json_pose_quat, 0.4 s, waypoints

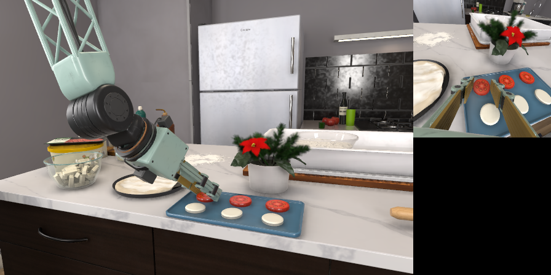R 484 -731 33, 71 -29 -64, -38 -93 0, 53. Base. Camera -153 -986 286, 92 35 -17, 36 -93 -2
{"arm": {"position": [0.484, -0.731, 0.033], "rotation": [0.081, 0.889, -0.173, 0.417], "gripper": 0.053}, "base": [0.000, 0.000, 0.000]}

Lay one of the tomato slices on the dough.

{"arm": {"position": [0.484, -0.731, 0.048], "rotation": [0.080, 0.890, -0.173, 0.415], "gripper": 0.050}}
